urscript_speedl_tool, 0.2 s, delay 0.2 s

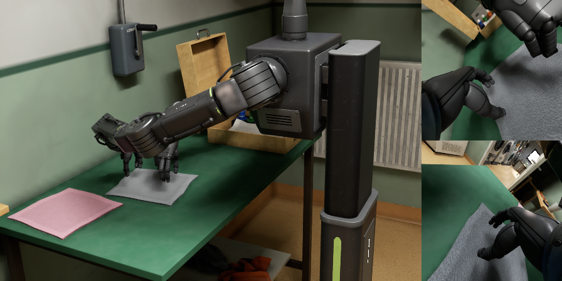R -154 661 1566, 0 100 -1, -38 -1 -93, 56, tips 13 5 104, 20 73 106, 5 74 105, -8 33 56, -18 33 50. L -283 658 1618, 1 100 3, -38 3 -92, 56, tips 12 -5 105, 20 -73 106, 5 -74 105, -9 -33 56, -18 -33 50. Base. Camera 1532, -1 33 94, 100 4 0

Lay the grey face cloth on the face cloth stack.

speedl(in_tool([-0.001, -0.002, 0.059, 0.00, 0.00, 0.00]), a=5) # right
rq_move(77) # right
set_thumb([0.000, 0.000, 0.000]) # right
set_index([0.000, 0.000, 0.000]) # right
set_middle([0.000, 0.000, 0.000]) # right
set_ring([0.000, 0.000, 0.000]) # right
set_little([0.000, 0.000, 0.000]) # right
speedl(in_tool([-0.003, -0.001, 0.062, 0.00, 0.00, 0.00]), a=5) # left
rq_move(77) # left
set_thumb([0.000, 0.000, 0.000]) # left
set_index([0.000, 0.000, 0.000]) # left
set_middle([0.000, 0.000, 0.000]) # left
set_ring([0.000, 0.000, 0.000]) # left
set_little([0.000, 0.000, 0.000]) # left
set_base([0.000, 0.000, 0.00])
